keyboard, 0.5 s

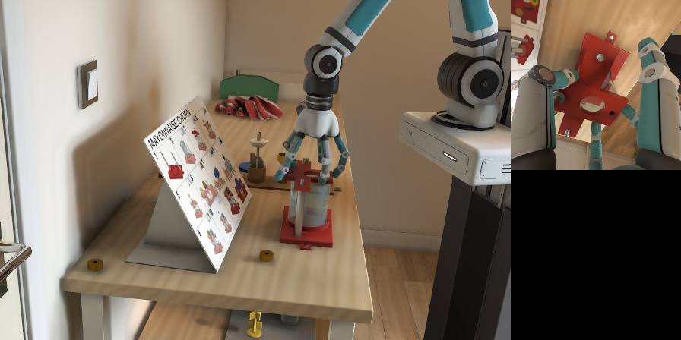R 157 440 1252, 0 100 -1, 80 0 -60, 89, tips 0 -52 146, 92 -30 144, 30 43 147, -31 43 147, -95 -31 143. Base. Camera 1433, 2 34 94, 100 -5 0

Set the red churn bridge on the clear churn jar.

> z4 thumb 0 -18 3 middle 12 13 2 ring -12 12 3 little 4 2 4
